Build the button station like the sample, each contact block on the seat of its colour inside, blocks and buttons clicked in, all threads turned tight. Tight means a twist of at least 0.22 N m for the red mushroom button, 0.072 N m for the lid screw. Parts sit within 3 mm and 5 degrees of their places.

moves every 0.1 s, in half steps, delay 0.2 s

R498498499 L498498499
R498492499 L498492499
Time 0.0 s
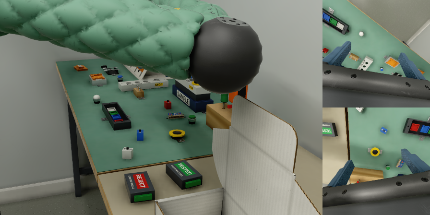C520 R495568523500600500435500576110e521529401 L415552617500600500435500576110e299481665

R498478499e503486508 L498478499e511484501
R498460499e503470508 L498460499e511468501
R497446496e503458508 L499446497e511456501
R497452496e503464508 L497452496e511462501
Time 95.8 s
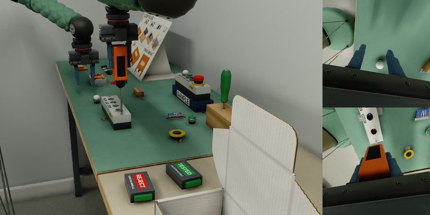C520 R467571548500600499596500529042e500504428 L424607625500600500595500532048e335520709

hold
hold
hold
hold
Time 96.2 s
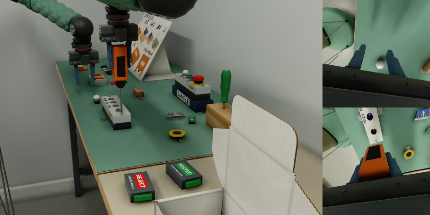C520 R467571548500600499596500529042e500504428 L424607625500600500595500532048e335520709

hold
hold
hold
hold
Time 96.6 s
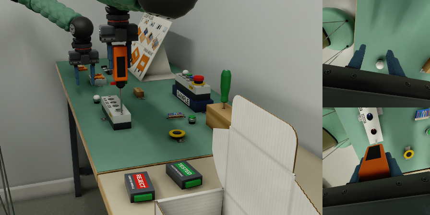C520 R467571548500600499596500529042e500504428 L424607625500600500595500532048e335520709

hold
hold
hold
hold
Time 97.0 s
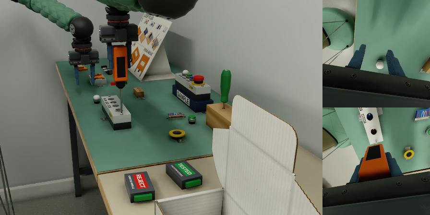C520 R467571548500600499596500529042e500504428 L424607625500600500595500532048e335520709

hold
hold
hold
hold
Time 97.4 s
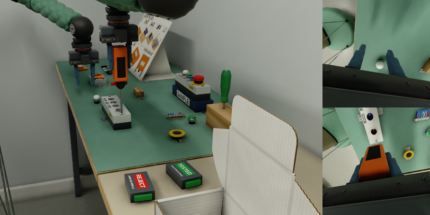C520 R467571548500600499595500530042e500504428 L424607625500600500595500532048e335520709

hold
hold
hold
R496490500
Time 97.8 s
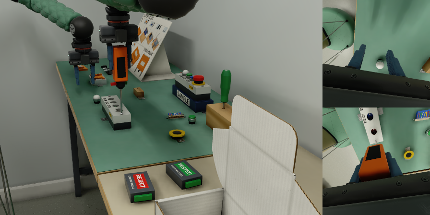C520 R467571548500600499595500530042e500504428 L424607625500600500595500532048e335520709

R497472501
R505458498
R515446497
R537450490
R556484486
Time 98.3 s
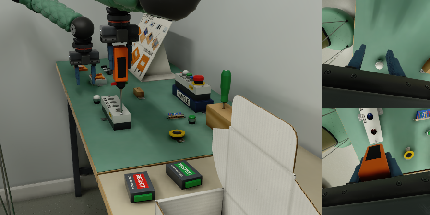C520 R469568548499600500596501529042e499501426 L425607626500600500595500532048e335520709

R584494480500498500500
R600494480
R611494476
R604494477e491488486
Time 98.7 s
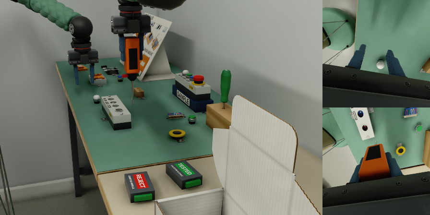C520 R482564544500600500596500529042e495498418 L424606625500600500595500532048e335520709

R602490476498498499500e496488491
R600488477e498492495
R600490477e500498500
R605492475501498498500e503496504
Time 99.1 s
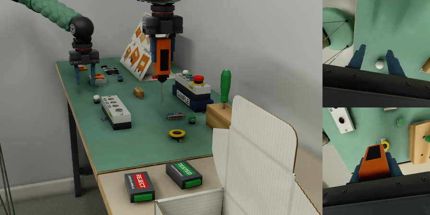C520 R505563539499600500595501530042e493495414 L424607625500600500595500532048e335520709

R604492477
R604490477
R604488477
R601490478
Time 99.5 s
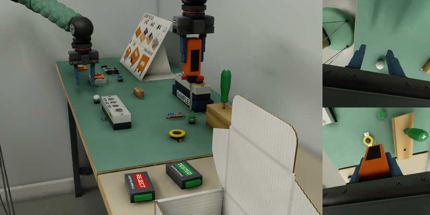C520 R528563534499600500595501531042e493494413 L424607625500600500595500532048e335520709

R594492479501498498500
R577496481
R554500487
R535504493
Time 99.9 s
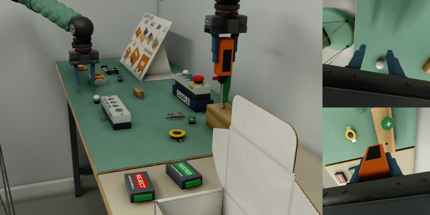C520 R549562529499600500595501532042e494495415 L424607625500600500595500532048e335520709

R514502498
R503498499498500499500
hold
hold
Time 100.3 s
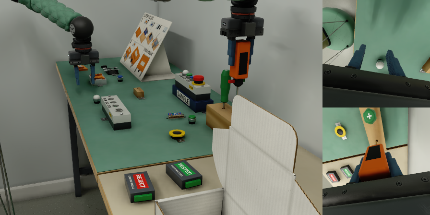C520 R556564528500600500595500532042e495495417 L424607625500600500595500532048e335520709

hold
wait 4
R496492500
hold
hold
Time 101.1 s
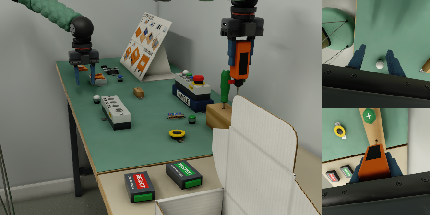C520 R556564528500600500595500532042e495495417 L424607625500600500595500532048e335520709

hold
R498502499
R500512500
R500520500
R498522499
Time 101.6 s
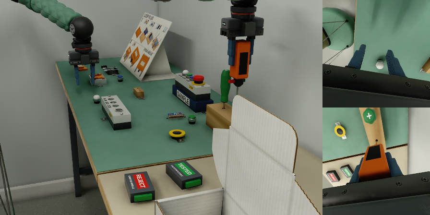C520 R556564528500600500595500532042e495496417 L424607625500600500595500532048e335520709

R496526498
R496530498
R497540501
R497546501
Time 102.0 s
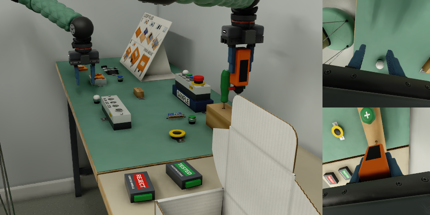C520 R556571528500600500595500532042e495497417 L424607625500600500595500532048e335520709

R497544501
R496534500e511510522
R496516500
hold
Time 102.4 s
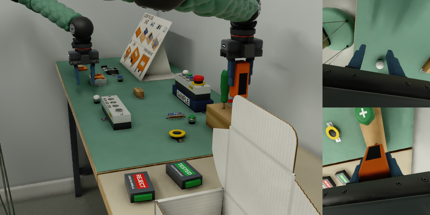C520 R556581528500600499595500532042e496499419 L424607625500600500595500532048e335520709

hold
hold
R497496501500500500520
hold
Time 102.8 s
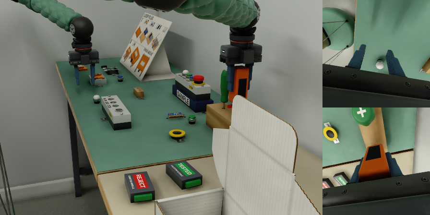C520 R556582527500600499595500532042e496499419 L424607625500600500595500532048e335520709

hold
hold
R498494499 L499498497
R496474498 L509494487
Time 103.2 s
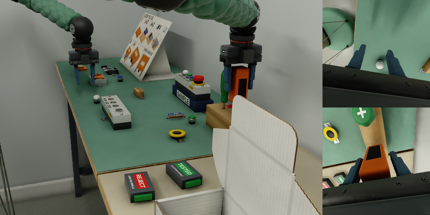C520 R556582528500600499595500532062e496499419 L424607625500600500595500532048e335520709

R496452500 L520492474
R497426501 L532490460
R497414501 L539490450e571508476
R497416501 L541490451e572506474
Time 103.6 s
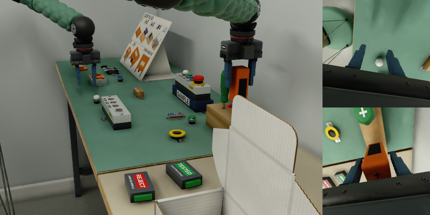C520 R556576527500600499595500532062e495497418 L427606622500600500595500532048e341521707

R492432503500500500506 L536494456e563510474
R478452511 L525504468e545514478
R462474521 L513510480
R440490534 L504508493
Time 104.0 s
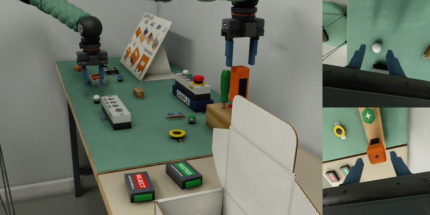C520 R556561528500600500595500532062e495494417 L436605612500600500595500532048e353522702

R424500542
R413522538
R410544526
R417566509e501514503
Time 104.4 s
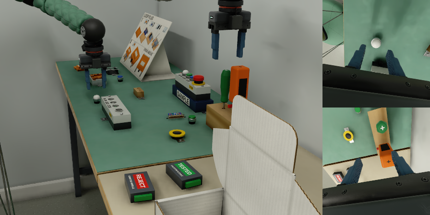C520 R543560535500600500595500532068e495496418 L437607611500600500595500532048e354523701

R425580497e499516502
R435588487e496520498
R440592481e496520495
R447592477
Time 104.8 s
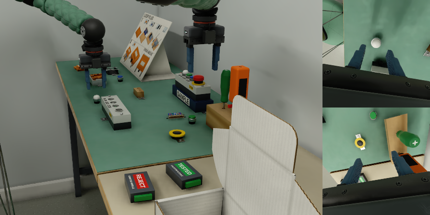C520 R527575537500600500595500532068e494498416 L437607610500600500595500532048e354523701

R449592476
R453586478
R458580481
R472558488 L498498499
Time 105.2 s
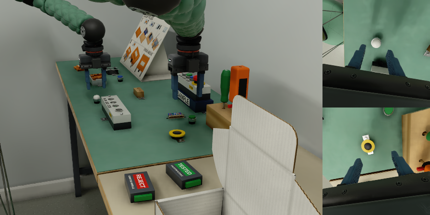C520 R516595532500600500595500532068e492502414 L437607610500600500595500532048e354523701

R481542493
R492520498
hold
hold
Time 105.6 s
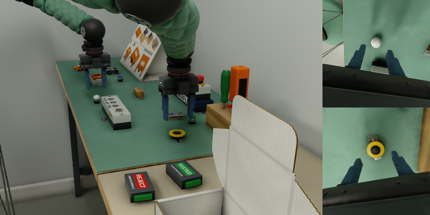C520 R512608530500600500595500532068e492505414 L437607610500600500595500532048e354523701

hold
hold
hold
L496512500
L495526502
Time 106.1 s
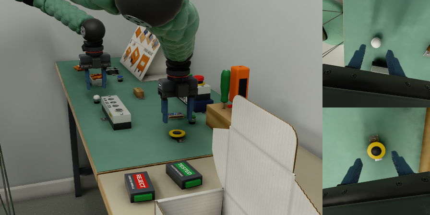C520 R512608530500600500595500532068e492505414 L437607610500600500595500532048e354523701

L494538504
L495542504
L496538503
L498528499
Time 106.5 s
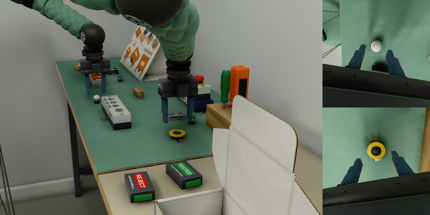C520 R512608530500600500595500532068e492505414 L437614611500600500595500532048e353527700

L496514498
hold
hold
L497498501
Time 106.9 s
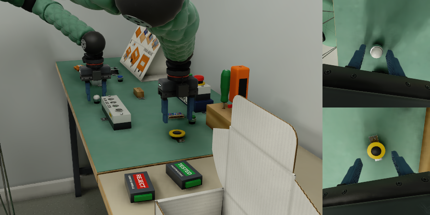C520 R512608530500600500595500532068e492505414 L437618611500600500595500532048e353530700

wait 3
L497498501
hold
hold
L497498501500500500460
L497498501500500500460
L497496501500500500460
L497496501500500500465
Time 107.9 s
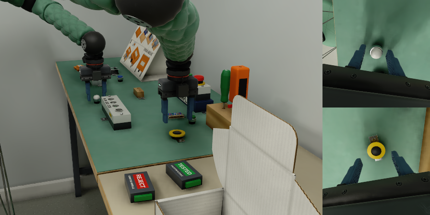C520 R512608530500600500595500532068e492505414 L437618611500600500595500532035e353530700

hold
hold
L496488498
L499468497
L505446489
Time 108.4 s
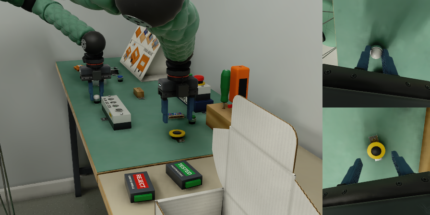C520 R512608530500600500595500532068e492505414 L437618611500600500595500532027e353529700

L515430474e533470497
L528428454e558472483
L542438436e577482468
L550452425500500500500e585494456
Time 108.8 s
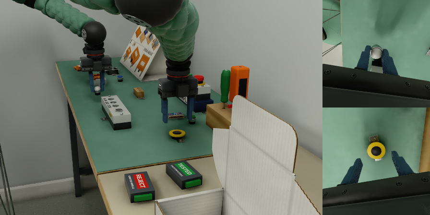C520 R512608530500600500595500532068e492505414 L440605606500600500595500532027e359524699

L553458424
R496496500 L544474432
L532496447
L520516465
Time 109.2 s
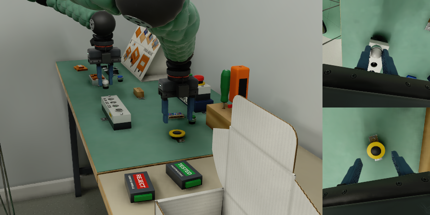C520 R512608530500600500595500532068e492505414 L451597591499600500595500532027e375523690

L508528484
L503526495
hold
hold
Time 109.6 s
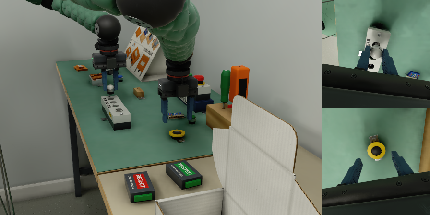C520 R511608530500600500595500532068e492505414 L454602586500600500595500532027e379526686

R498498499
hold
hold
hold
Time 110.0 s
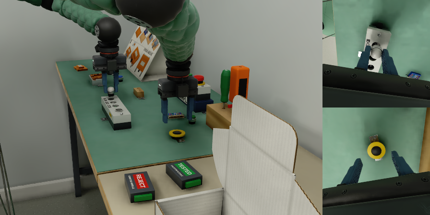C520 R512608530500600500595500532068e492505414 L454603586500600500595500532027e379527686

hold
L495508502
L495516502
L496516500
L498510499
L497506501
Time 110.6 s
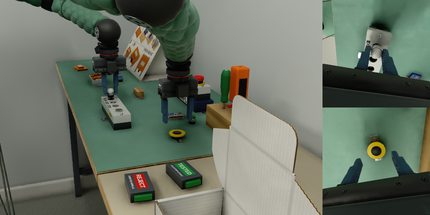C520 R512608530500600500595500532068e492505414 L454605586500600500595500532027e379528685

L497504501
L497508501
L497512501
L497516501
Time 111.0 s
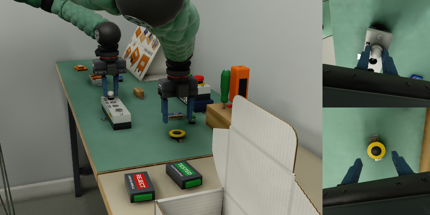C520 R512608530500600500595500532068e492505414 L454606586500600500595500532027e379529685

L497520501
L497528501
L497532501
Le503510495
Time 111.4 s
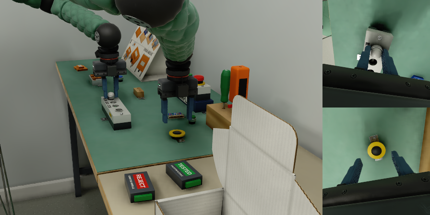C520 R511608530500600500595500532068e492505415 L454608586500600500595500532027e379530685

hold
L497514501
L497506501
L497498501
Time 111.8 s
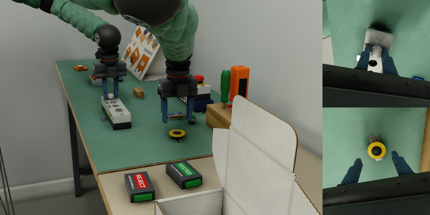C520 R511608530500600500595500532068e492505415 L454609586500600500595500532027e379530685

L497494501
L497492501
hold
hold
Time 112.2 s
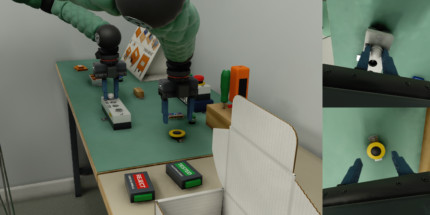C520 R512608530500600500595500532068e492505414 L454609586500600500595500532027e379530685

hold
L496496500
hold
hold
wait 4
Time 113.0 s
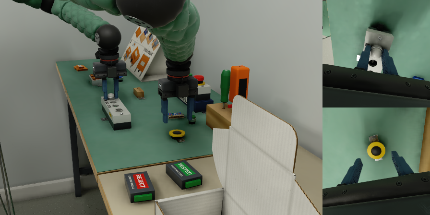C520 R512608530500600500595500532068e492505414 L454609586500600500595500532027e379530685

hold
L497496501500500500513
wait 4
R497506501 L496484498
R497518501 L496462500
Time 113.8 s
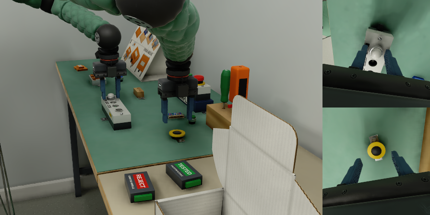C520 R512608530500600500595500532068e492505414 L454608586500600500595500532040e379530685

R497530501 L497450505
R497538501 L497456514500504500508
R496538500 L496472529500512500500
R496530500500500500460 L496488552500522500500
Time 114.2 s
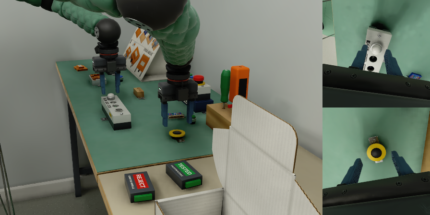C520 R512613530500600500595500532068e493507416 L454601587500600500595500532040e378525687

R497516501500500500460 L495498572500530500500
R497504501500500500460 L495502580500536500500
R496498500501500498460 L495502585500538500500e461474532
R496498498501500498490 L496502586501538498500e461470532
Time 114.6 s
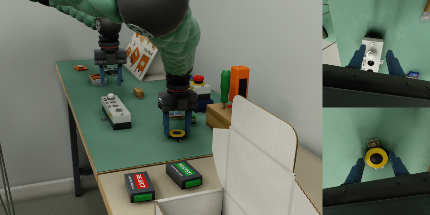C520 R511619530499600500595501532049e493509417 L454600598500600500599500515048e371520693

R498498499500500500490 L495500585501538498500
R498498499500500500490 L495502585500538500500
L495500588500538500500
L496502586500538500500
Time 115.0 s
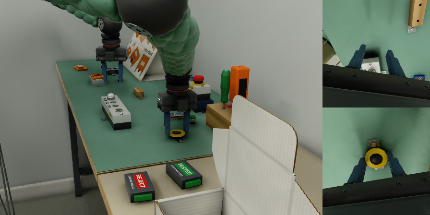C520 R511619530500600500595500532049e493509417 L453600616500600500599500487048e362514700

R496486500 L495502585500538500500
R496466500 L495502588500538500500
R485452508 L496500583500538500500e472482515
R469450516 L495500588501538498500e476482512
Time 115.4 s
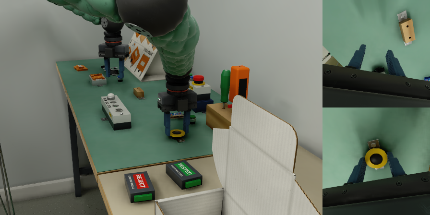C520 R511617530500600500595500532049e492508416 L453601634500600499592500461048e353510705

R445460528 L496500583501538498500e476482512
R425466540 L494502587500538500500
R412470549 L495502588500538500500
R406470551e525520549 L495502588500538500500
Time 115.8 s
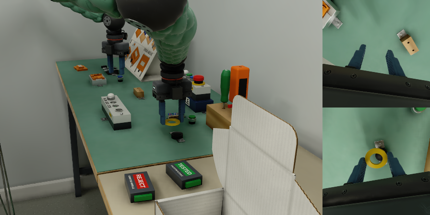C520 R504608534500600500595500532049e493508417 L453602652500600500578499437048e345506709

R405470550 L496502583501538498500
R405470550 L495500585503538499500
R405472550 L496502583502538501500
R407474549 L495504580500538500500
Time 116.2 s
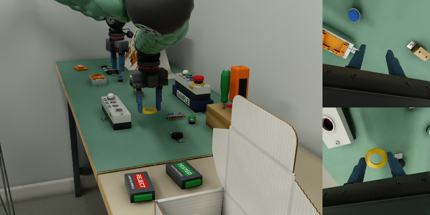C520 R485603545500600500595500532049e498512426 L452603670500600499558499419048e339504711

R422488543 L495510567500532500500e500500500
R435506534 L496516547501524498500
R458524521 L500514522501514498500
R478532509
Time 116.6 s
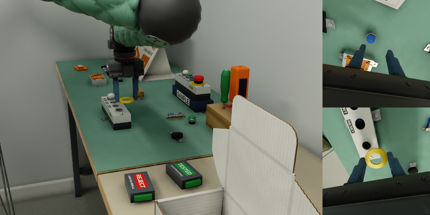C520 R467600555500600500595500532049e501518437 L452606686500600500535500406048e337503712

R490526502
L496496498500500500500
hold
hold
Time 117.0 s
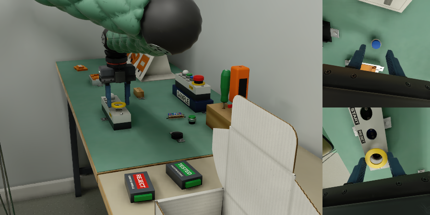C520 R464605556500600500595500532049e501522439 L452607687500600500533500405048e336504712

hold
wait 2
R498498499
hold
R498498499 L496496498
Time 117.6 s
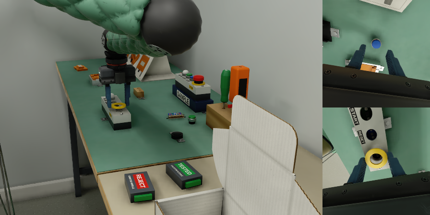C520 R464605556500600500595500532049e501522439 L452607687500600500533500405048e336504712

R498498499
Re505496512
hold
hold
R498500499 L498498499
